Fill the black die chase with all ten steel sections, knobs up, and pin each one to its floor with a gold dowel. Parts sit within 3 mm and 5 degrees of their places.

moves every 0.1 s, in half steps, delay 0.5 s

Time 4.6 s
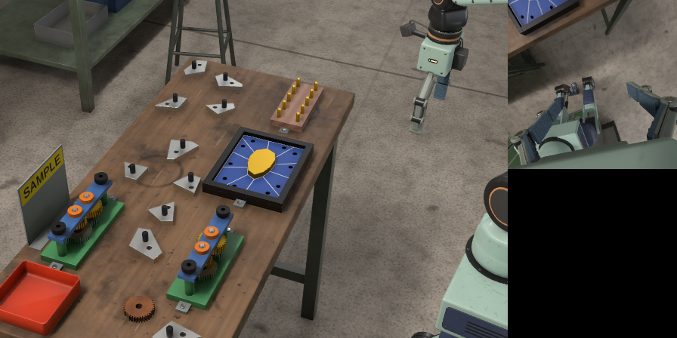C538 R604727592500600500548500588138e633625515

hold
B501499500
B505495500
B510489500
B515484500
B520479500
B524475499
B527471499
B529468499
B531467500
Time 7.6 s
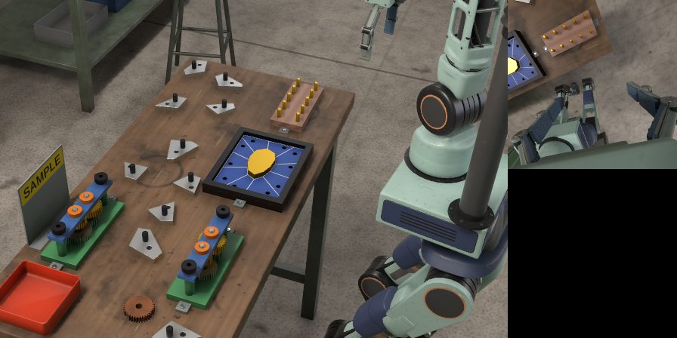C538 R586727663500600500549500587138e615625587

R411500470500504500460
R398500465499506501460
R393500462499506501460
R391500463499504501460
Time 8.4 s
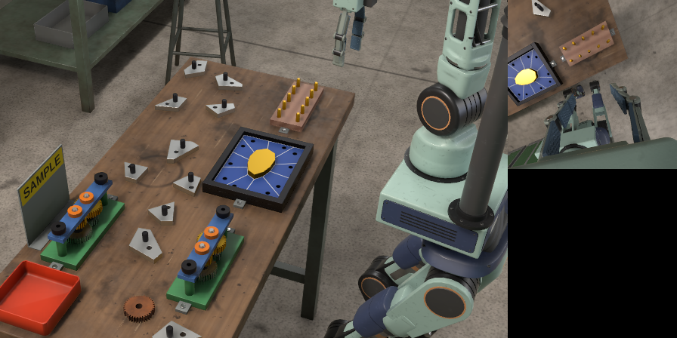C538 R562727656501600500552500585066e609625590

R393518465499504501500
R391532466500504503500
R390548464500506503500
R389560463500506503500
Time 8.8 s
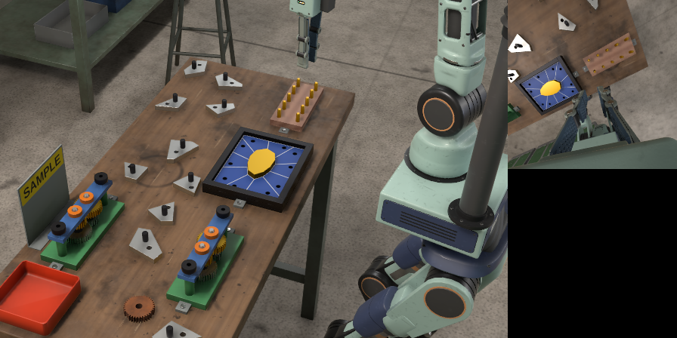C538 R538727648501600500556500583026e599627596

R390566464500504503500
R394568466500504503500
R397570466500506503500
R402568469
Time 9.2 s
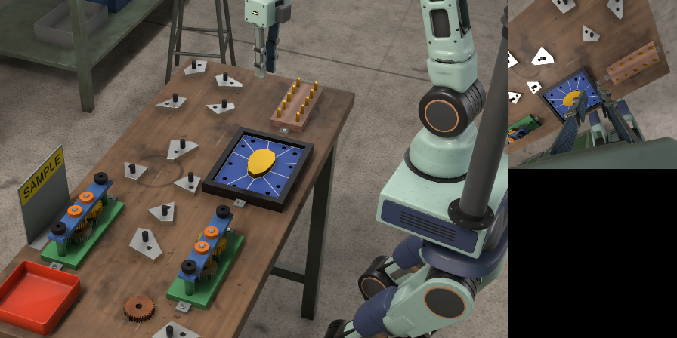C538 R514732640501600500559499581026e583632603

R419560476500504503500
R441548483
R466532493
R485520498
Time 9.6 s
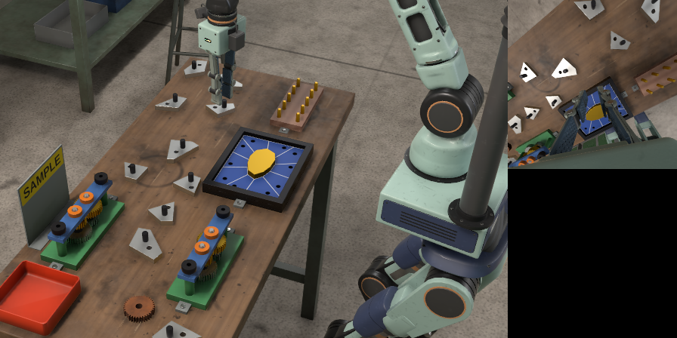C538 R490747631501600499562500578026e563643607

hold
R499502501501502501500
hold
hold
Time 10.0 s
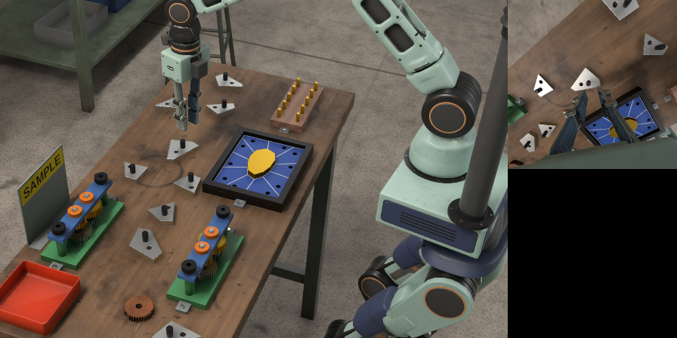C538 R474759626501600499564500577026e551653607

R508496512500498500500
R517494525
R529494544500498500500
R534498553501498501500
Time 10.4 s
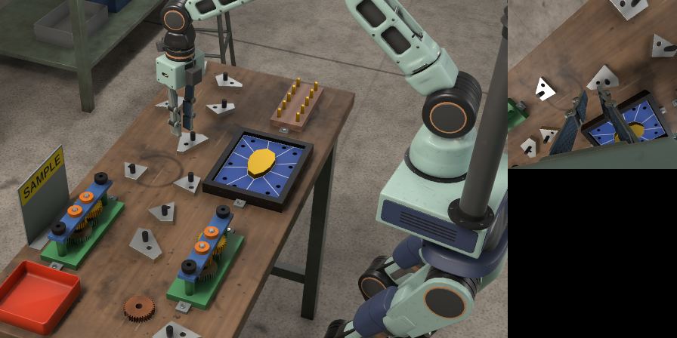C538 R473760626500600500565500576026e550654607

R529500547503498500500
R520500531
R508502515
R503502506
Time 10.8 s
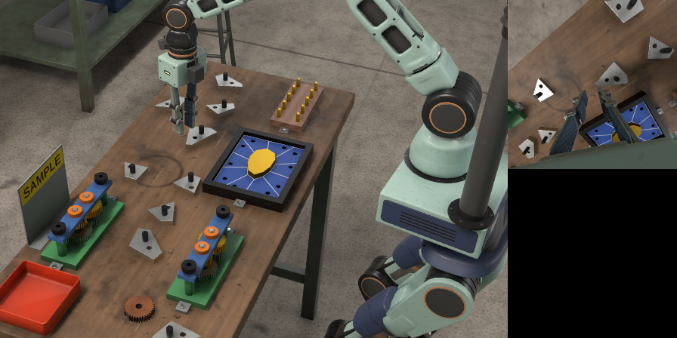C538 R475760630500600500564500577026e553652609

hold
hold
R507500507500494500500
R512500516500488500500
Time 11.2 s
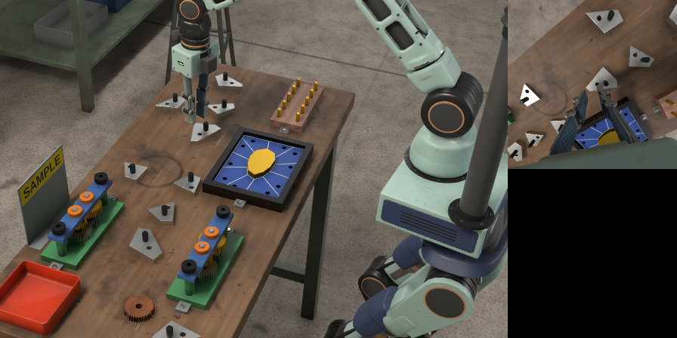C538 R481759638500600501563500578026e555651611

R518500526499484499500
R521500529499480499500
R516502523500486500500
R507504510500494500500
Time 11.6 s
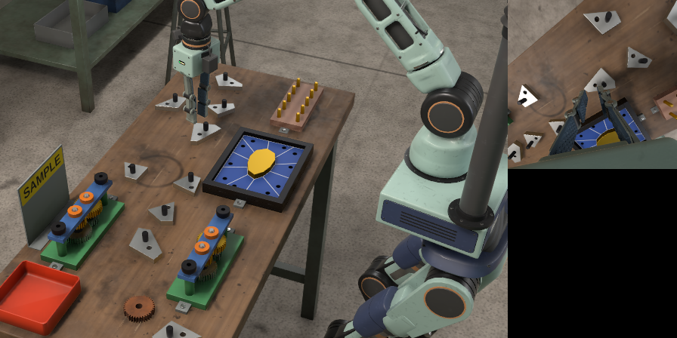C538 R481760639500600501562499579026e556651612

R501504501
hold
hold
R500510500
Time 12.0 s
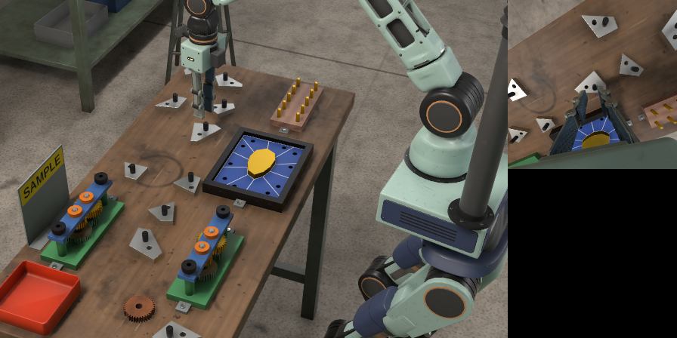C538 R485760645500600501552499586026e558650615

R500520500
R501530499
R501536499
R500536500
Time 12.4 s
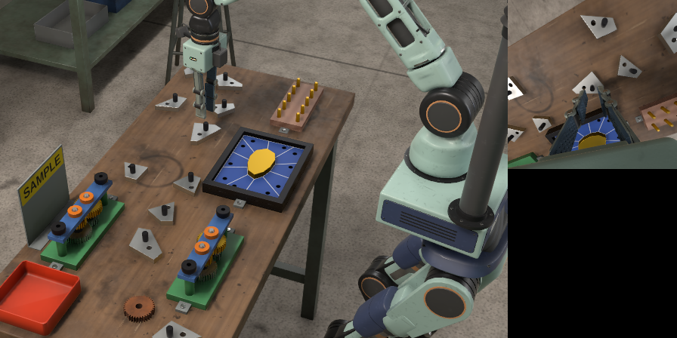C538 R486760645500600501551499586026e558650615

R499532501
R500524500
R500514500
R500506500
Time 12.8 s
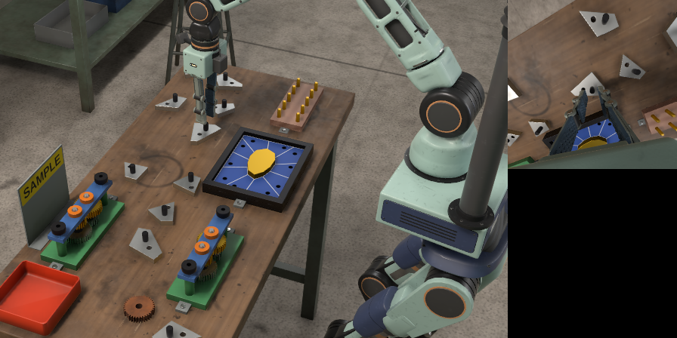C538 R486766645501600500551499586026e556652616

hold
R500500500500498500474
hold
R500500500500500500500
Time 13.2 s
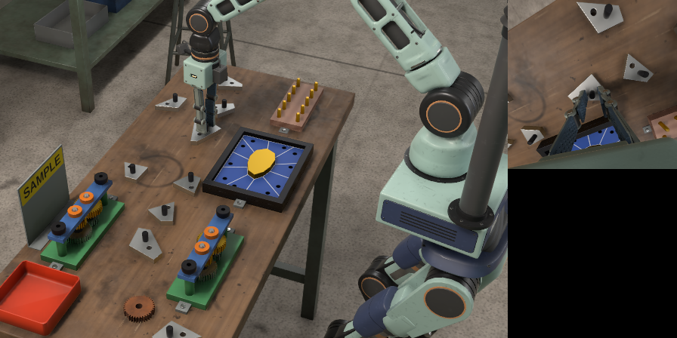C538 R486772645500600501551499586026e554655617

hold
hold
hold
hold
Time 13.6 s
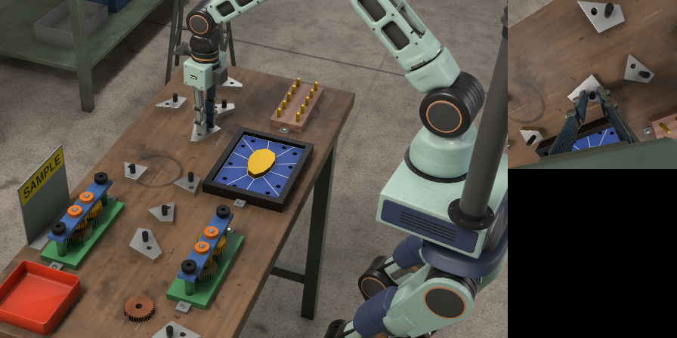C538 R486772645500600501550499586017e554655617

hold
R500492500
R500480500
R500458500
R500444500
R501440499
R505448493500494500500
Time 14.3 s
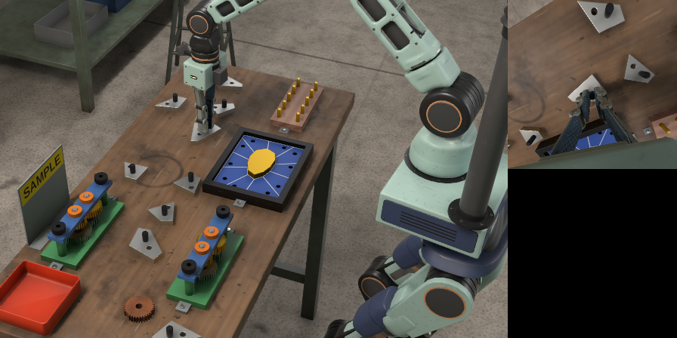C538 R486772645501600500550499586012e554655617

R515466475500484500500
R528482456500472500500
R540492434500456500500
R553496418500444500500
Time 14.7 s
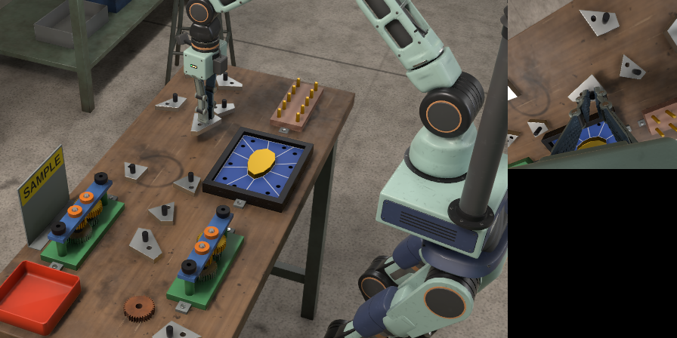C538 R486762645500600501551499586012e557651615

R560498405500438500500
R562496401499434499500
R563498400500432497500
R563498400499434499500
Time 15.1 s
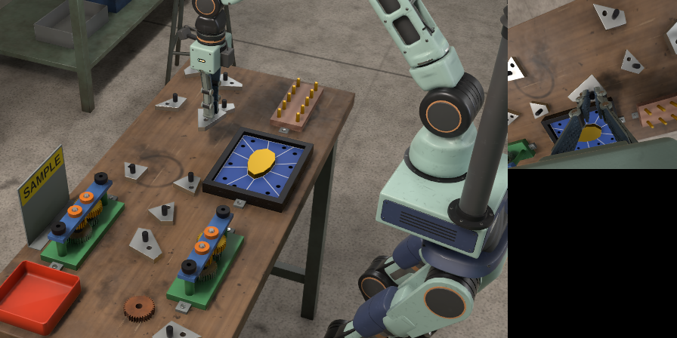C538 R491757636500600501531499595012e564644611

R560498403499436499500
R557498411499440499500
R546508426499450499500
R534518445499462499500
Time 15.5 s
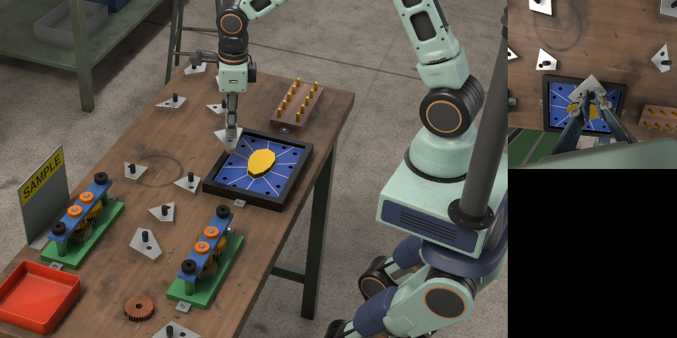C538 R505758615500600502482498598012e575635603

R519520470499478499500
R508516485499492499500
R503510495499498499500
hold
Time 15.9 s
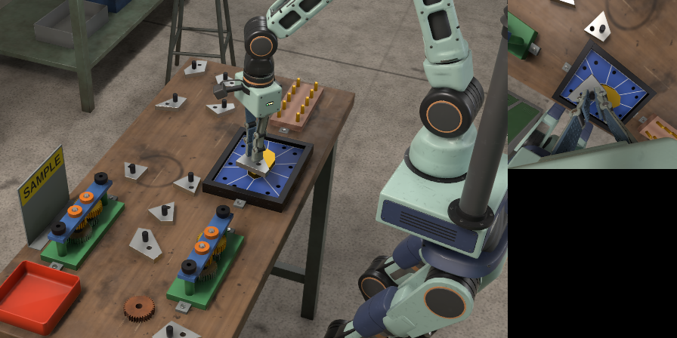C538 R517759595499600502441498580012e584631597

hold
hold
R497496500
R496498498
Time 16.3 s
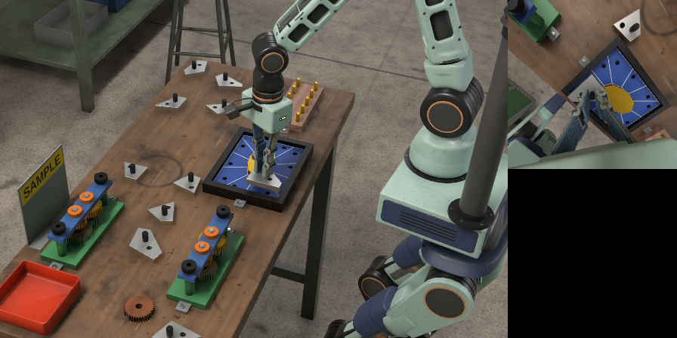C538 R520763591500600501432499574012e582631597

R497500497
R499502499
R500506500
R501510499
R501512499
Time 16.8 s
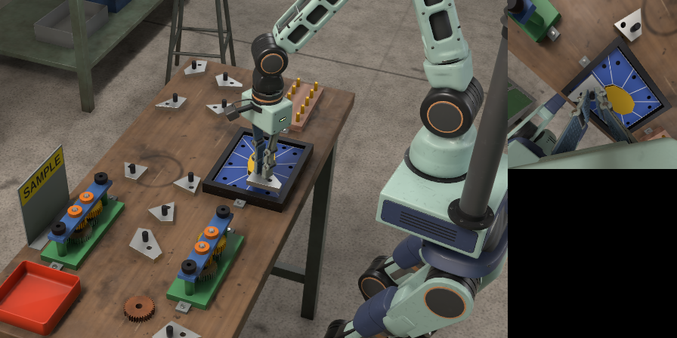C538 R519763591500600501433499574012e582631597

R500512500
R500512500
R500512500
hold
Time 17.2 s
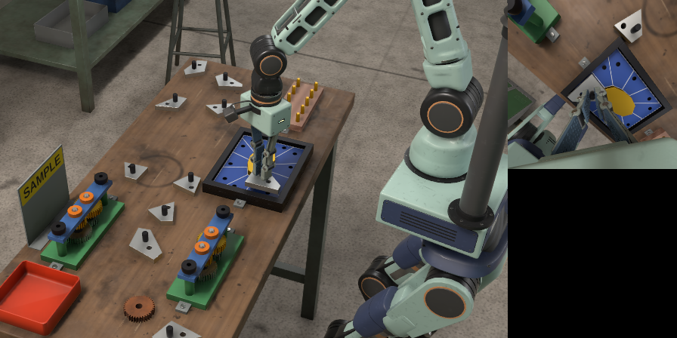C538 R519764590500600501433499574012e580632597

R500500500
hold
hold
R500502500500500500510
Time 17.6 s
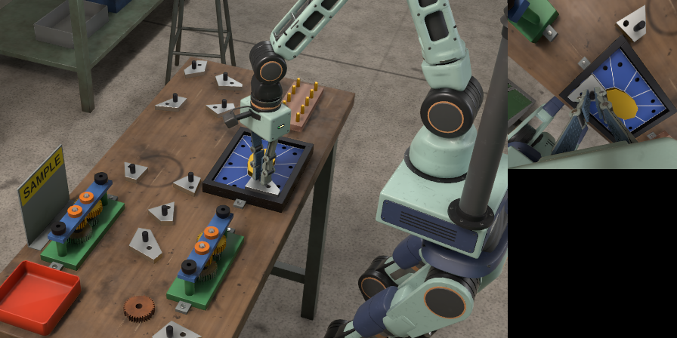C538 R519768590500600501433499574012e578633598

R500502500500500500508
hold
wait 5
R501496499
R501490499
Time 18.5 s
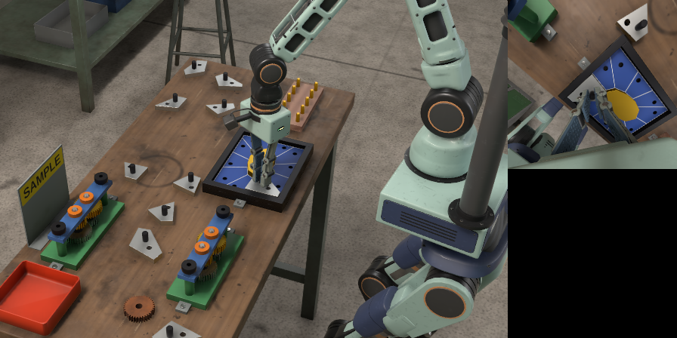C538 R519768590500600501433499574012e577633598

R500474500
R500456503
R497444511500504500505
R493440525500512500500
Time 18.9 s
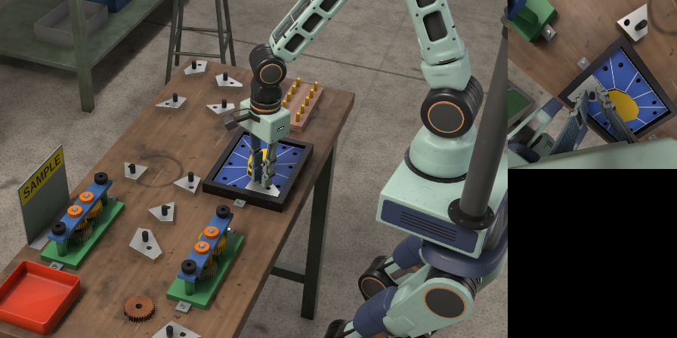C538 R519768590500600501433499574020e578633598

R486448547500520500500
R479462570500528500500
R474478591500536500500
R472492603500542500500
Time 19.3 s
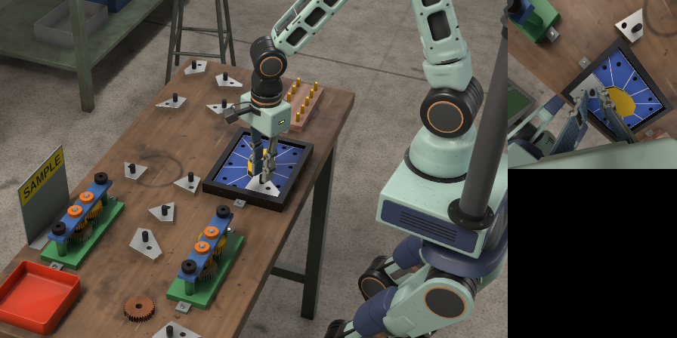C538 R519761591500600501433499574020e584631596

R469498609500546500500
R467500610500546500500
R469500609500544500500
R469502609501544501500
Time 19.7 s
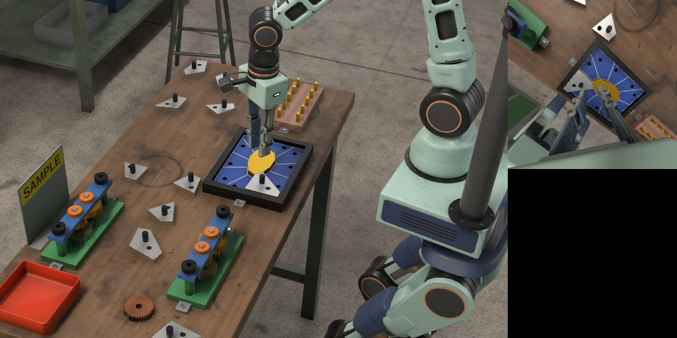C538 R516751603500600501447499585025e586630598

R467502610503546500500
R467502610503544500500e465536551
R469510606501542501500
R471522602501542501500
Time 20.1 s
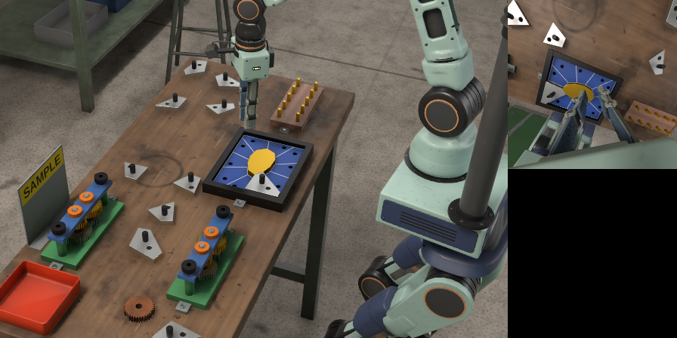C538 R509750627500600500479500598025e579634607

R474532588501536501500
R479538567501528501500
R488534546501520501500
R493524522501510501500
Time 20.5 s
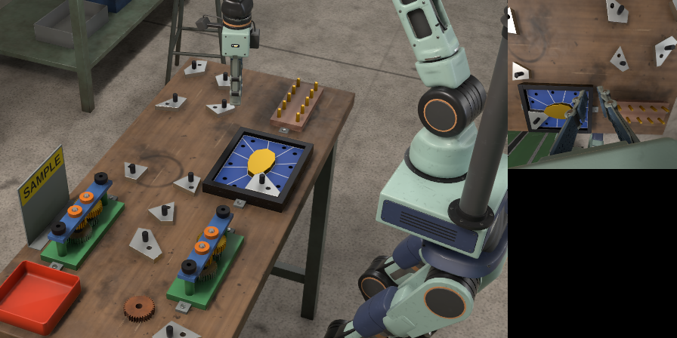C538 R502751651501600500513499599025e571643618

R497512508
hold
hold
hold
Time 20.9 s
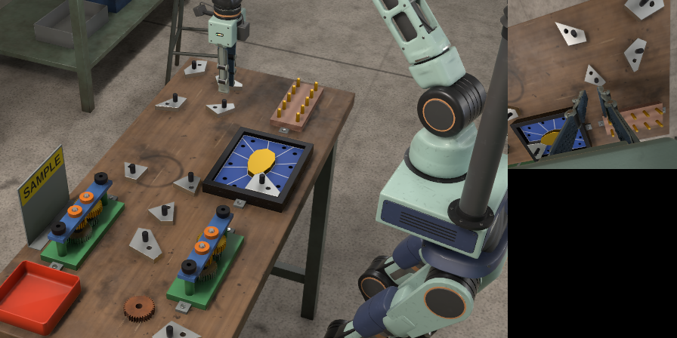C538 R497758669501600500538500593025e563652627

hold
R500508497
R500520497
R500530497
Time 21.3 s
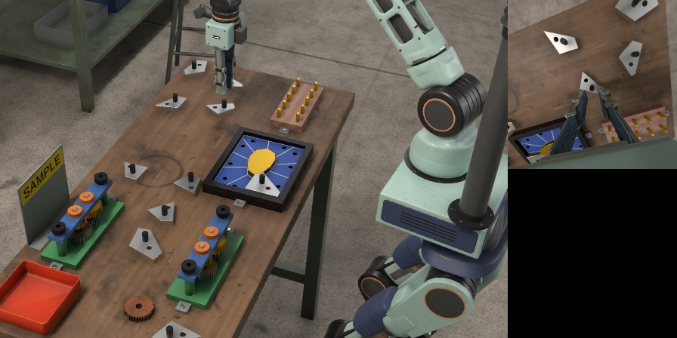C538 R496760671500600500540500592025e563653627

R499536499
R500536500
R500532500
R500522500
R500514500
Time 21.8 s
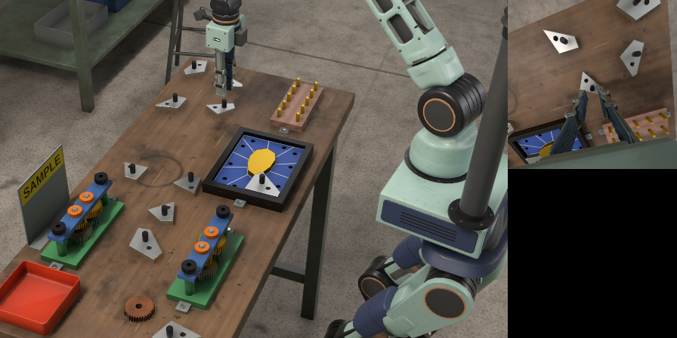C538 R496763670500600500540500592025e562654628

R500508500
hold
hold
R500500500500500500475
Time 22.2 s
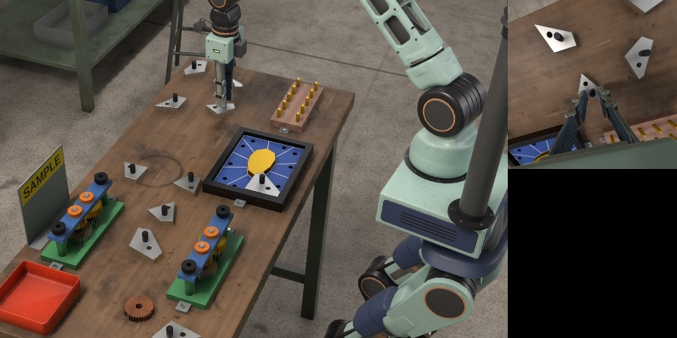C538 R496770670500600500540500592025e560657629

hold
hold
hold
hold
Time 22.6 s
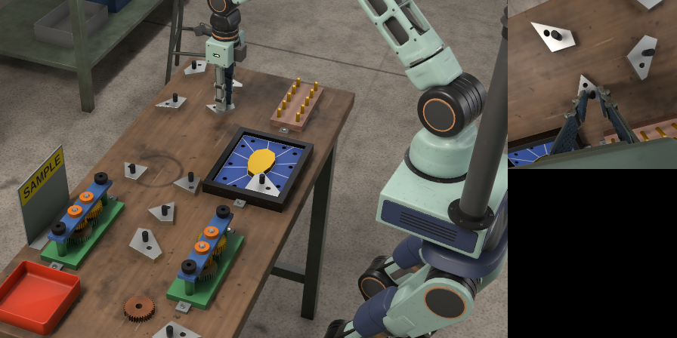C538 R496772670500600500540500592025e560657629

hold
hold
hold
R499490499
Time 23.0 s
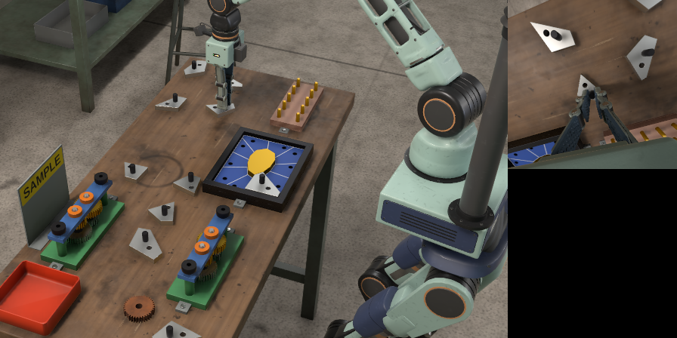C538 R496772670500600501540499592012e560657629

R500480497
R504462486501498501500
R506446471500494500500
R509442444501488499500
R513452421501484499500
R518470403500480500500
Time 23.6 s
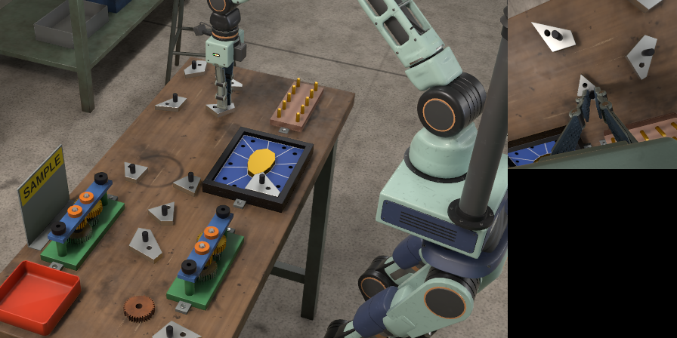C538 R496770670500600500540500592012e560656629

R518484395499478499500
R519494389499478499500
R519496386499478499500
R519498386499478499500
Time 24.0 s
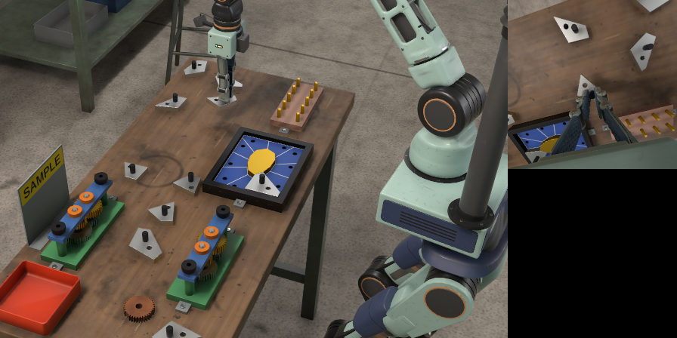C538 R498759658500600502532498595012e566647620

R519498389499478499500
R520498388497476500500
R520498388497476500500
R518500400499480499500
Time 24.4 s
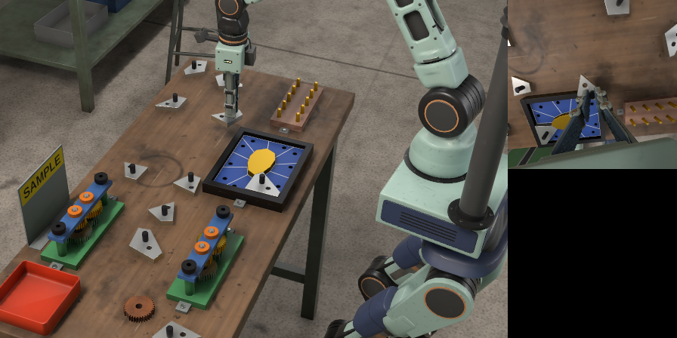C538 R502757634500600502516498599012e572639610

R514502414500484500500
R510510437500488500500
R506518459499492499500
R502522482497496500500
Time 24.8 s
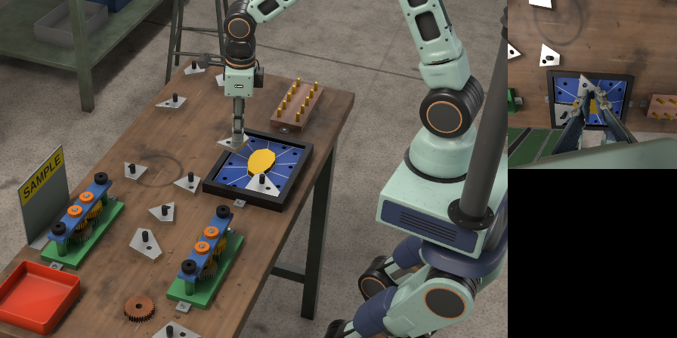C538 R507757609500600501498499600012e576634601

R500516494
R501508499
R500502500
hold
